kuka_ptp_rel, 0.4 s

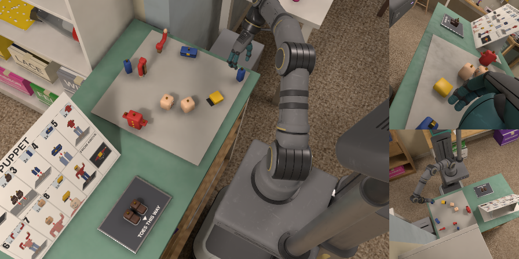R joints 66 53 13 61 16 95 -120, 331 -332 105, -17 8 -98, 41 91 1, 42, tips 13 12 104, 18 67 105, 3 67 106. Torso joints 568. Base. Camera 124 475 1198, 18 -41 -89, -88 -47 3

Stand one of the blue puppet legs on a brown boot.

PTP_REL {A1 -0.26, A2 0.01, A3 -0.01, A4 -0.17, A5 -0.16, A6 -0.08, A7 0.15}
